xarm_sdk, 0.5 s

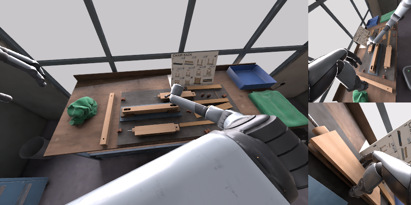R 561 -438 42, -10 -33 -94, 95 -30 0, 80, tips 17 -2 124, 28 94 125, 6 96 124, -17 95 121. L 410 199 554, -1 0 -100, -45 89 1, 56, tips 16 -10 124, 27 -82 125, 6 -83 125, -16 -82 121. Base. Head -24 55. Camera 116 -29 742, 52 -23 -82, -41 -91 0
right.set_servo_cartesian([561.3, -438.1, 41.8, 180.0, 20.0, 72.4])
right.set_gripper_position(709)
right.move_thumb(16.7, -1.6, 123.7)
right.move_index(27.9, 94.5, 124.8)
right.move_middle(5.6, 95.6, 124.4)
right.move_ring(-16.9, 95.2, 121.1)
left.set_servo_cartesian([410.1, 199.1, 553.8, 179.6, -0.3, -153.4])
left.set_gripper_position(492)
left.move_thumb(16.4, -10.5, 123.7)
left.move_index(26.7, -81.9, 124.9)
left.move_middle(5.6, -83.1, 125.0)
left.move_ring(-15.8, -82.3, 121.1)
base.move(0.0, 0.0, 0.0)
head.move(-23.9, 55.0)

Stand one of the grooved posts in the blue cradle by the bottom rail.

right.set_servo_cartesian([561.0, -439.6, 36.8, 180.0, 20.4, 72.0])
right.set_gripper_position(638)
right.move_thumb(16.7, 2.4, 123.8)
right.move_index(27.9, 89.5, 124.8)
right.move_middle(5.6, 90.5, 124.4)
right.move_ring(-16.9, 90.2, 121.1)
left.set_servo_cartesian([410.0, 199.4, 553.8, 179.6, -0.3, -153.4])
left.set_gripper_position(498)
left.move_thumb(16.5, -10.5, 123.8)
left.move_index(26.8, -82.0, 124.9)
left.move_middle(5.6, -83.2, 125.0)
left.move_ring(-15.8, -82.0, 121.1)
